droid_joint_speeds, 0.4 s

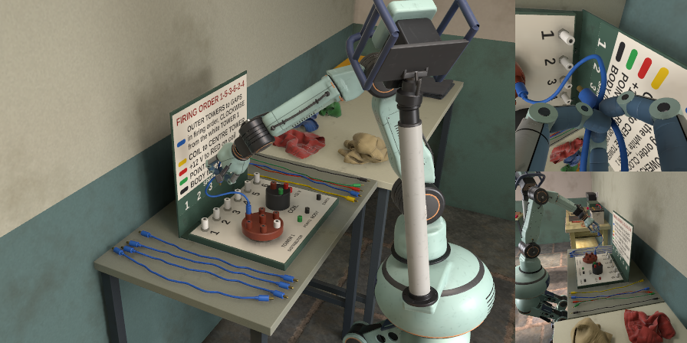R joints -34 6 106 -62 49 96, 507 162 260, 64 -28 -71, 65 -30 70, 0, tips 0 1 125, 11 1 135, -9 2 136. Torso joints 193. Base. Camera -289 1432 1048, 41 -78 -47, -88 -47 0

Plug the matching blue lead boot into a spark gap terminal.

[-0.30, 1.04, -1.37, 0.37, 1.15, 0.52, 0.97, 0.000, 0.000, 0.000, 0.000, 0.000, 0.000, 0.000, 0.000, 0.000, 0.000, 0.000, 0.000, 0.000]
